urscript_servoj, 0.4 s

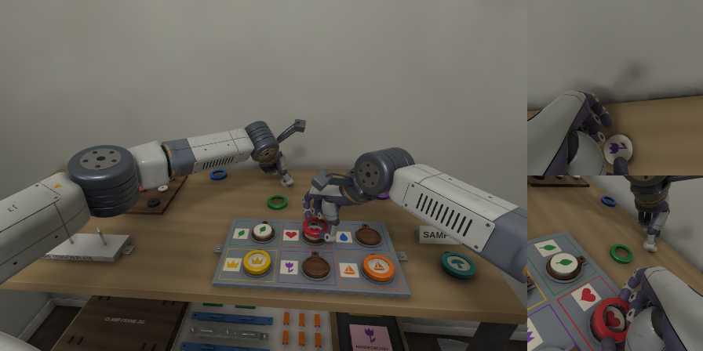R joints 88 57 -87 101 97 -52 11, 563 -180 34, -14 21 -97, 82 58 1, 32, tips 16 14 109, 15 79 109, 7 44 67, -10 41 60, -21 40 54. L joints 92 -8 -103 34 68 -54 91, 789 -75 23, 19 -36 -91, -88 -47 0, 26, tips 17 -19 107, 16 -76 108, 6 -43 74, -10 -40 66, -21 -39 60. Torso joints 567. Base. Camera 80 -226 458, 82 26 -51, 26 -96 -7
servoj([1.5316, 1.0015, -1.5185, 1.7701, 1.6907, -0.9120, 0.1953]) # right
rq_move(169) # right
set_thumb([0.016, 0.014, 0.109]) # right
set_index([0.015, 0.079, 0.109]) # right
set_middle([0.007, 0.044, 0.067]) # right
set_ring([-0.010, 0.041, 0.060]) # right
set_little([-0.021, 0.040, 0.054]) # right
servoj([1.6041, -0.1469, -1.8000, 0.5982, 1.1918, -0.9457, 1.5816]) # left
rq_move(186) # left
set_thumb([0.017, -0.019, 0.107]) # left
set_index([0.016, -0.076, 0.108]) # left
set_middle([0.006, -0.043, 0.074]) # left
set_ring([-0.010, -0.040, 0.066]) # left
set_little([-0.021, -0.039, 0.060]) # left
set_torso([0.567])
set_base([0.000, 0.000, 0.0000])

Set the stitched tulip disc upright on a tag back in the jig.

servoj([1.5027, 0.9974, -1.5134, 1.7727, 1.6658, -0.8984, 0.2004]) # right
rq_move(209) # right
set_thumb([0.016, 0.017, 0.109]) # right
set_index([0.015, 0.076, 0.109]) # right
set_ring([-0.010, 0.041, 0.059]) # right
servoj([1.5312, -0.1320, -1.6689, 0.6012, 1.0552, -0.9456, 1.5407]) # left
rq_move(185) # left
set_index([0.016, -0.075, 0.108]) # left
set_middle([0.006, -0.043, 0.073]) # left
set_ring([-0.010, -0.040, 0.065]) # left
set_little([-0.022, -0.040, 0.059]) # left
set_torso([0.566])
